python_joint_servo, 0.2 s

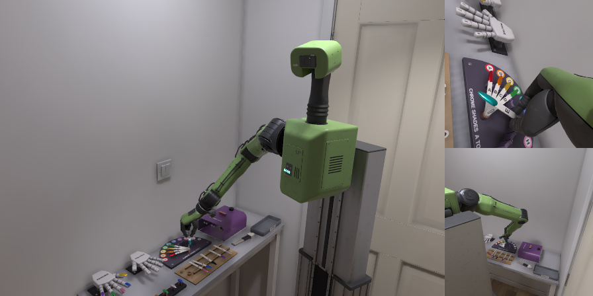R joints -45 59 87 -19 69, 246 -550 82, -5 -14 -99, 94 -35 0, 0, tips 15 35 124, 16 57 125, 6 44 72, -10 40 64. Torso joints 894. Base. Camera 802 751 902, -47 -84 -26, -88 48 3
arm.servo_j([-0.777, 1.029, 1.516, -0.334, 1.200])
arm.gripper.move(0.000)
arm.move_thumb(0.015, 0.035, 0.124)
arm.move_index(0.016, 0.057, 0.125)
arm.move_middle(0.006, 0.044, 0.072)
arm.move_ring(-0.010, 0.040, 0.064)
torso.move(0.894)
base.move(0.000, 0.000, 0.000)

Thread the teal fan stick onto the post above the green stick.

arm.servo_j([-0.780, 1.031, 1.514, -0.330, 1.201])
arm.move_thumb(0.015, 0.038, 0.124)
arm.move_index(0.016, 0.055, 0.125)
arm.move_ring(-0.010, 0.040, 0.063)
base.move(0.000, 0.000, -0.028)
